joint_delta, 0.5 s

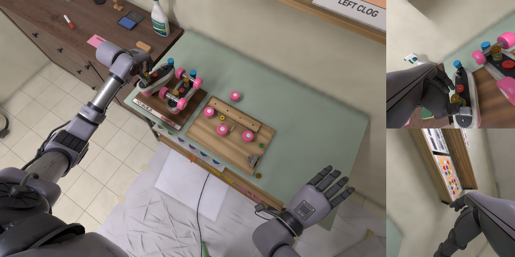R joints -26 0 136 123 21 -151, 444 -255 299, 75 -49 -44, 58 16 80, 96, tips 15 -12 123, 26 105 124, 5 106 125, -16 106 122, -40 102 103. L joints 12 34 90 30 -66 8, 540 492 184, 0 -1 -100, -99 -12 0, 31, tips 15 -23 124, 22 -69 125, 5 -70 125, -11 -40 66, -27 -37 60. Torso joints 602. Base. Head 33 69. Camera 207 30 869, 30 20 -93, 54 -84 0

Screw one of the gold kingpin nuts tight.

Rt500500500i500500500m500500500r500500500 L529405488223410799499t500499500i500499500m500500500r500500500l500500499 B500500500 E499500
